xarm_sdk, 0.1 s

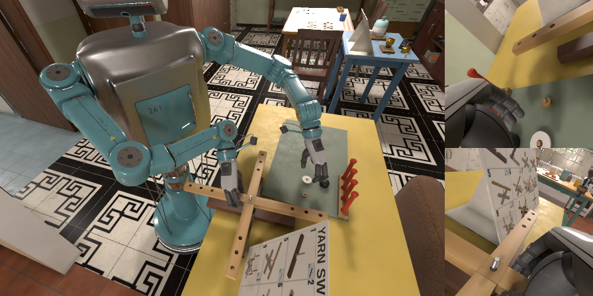R 465 51 82, 28 18 -94, 62 -79 3, 24, tips 15 26 124, 20 65 125, 4 65 126. L 528 327 64, 0 0 -100, -96 28 0, 55, tips 15 -12 124, 21 -82 126, 4 -81 125. Base. Camera 759 -207 678, -60 41 -69, 59 81 -4
right.set_servo_cartesian([465.5, 50.6, 82.2, 178.0, -19.8, 38.8])
right.set_gripper_position(211)
right.move_thumb(14.9, 26.1, 124.0)
right.move_index(19.7, 64.8, 125.2)
right.move_middle(4.1, 64.9, 125.5)
left.set_servo_cartesian([528.0, 327.4, 64.1, -179.9, 0.1, -106.5])
left.set_gripper_position(485)
left.move_thumb(15.4, -11.8, 124.5)
left.move_index(21.0, -81.8, 125.6)
left.move_middle(3.9, -81.4, 124.9)
base.move(0.0, 0.0, 0.0)

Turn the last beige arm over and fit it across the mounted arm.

right.set_servo_cartesian([465.8, 50.8, 82.3, 178.0, -19.8, 38.9])
right.set_gripper_position(83)
right.move_thumb(17.0, 55.1, 113.2)
right.move_index(19.7, 44.9, 118.4)
right.move_middle(4.6, 55.0, 122.1)
left.set_servo_cartesian([528.0, 327.6, 64.5, -179.9, 0.1, -106.5])
left.set_gripper_position(487)
left.move_thumb(15.7, -11.6, 124.4)
left.move_index(21.0, -82.0, 125.6)
base.move(-0.1, 0.0, 0.0)
